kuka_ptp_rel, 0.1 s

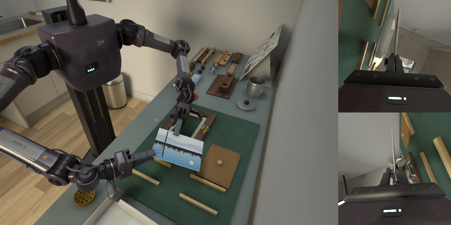R joints 76 58 -104 88 12 42 -1, 596 -119 135, 30 95 -12, -26 -3 -96, 22. L joints 53 52 -76 100 -1 14 -13, 589 21 133, 49 -86 -11, 26 3 96, 2. Torso joints 654. Base. Camera 951 -389 690, -54 55 -64, 73 69 -2

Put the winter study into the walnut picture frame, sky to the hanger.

R: GRIP(30.3)
L: GRIP(0.0)
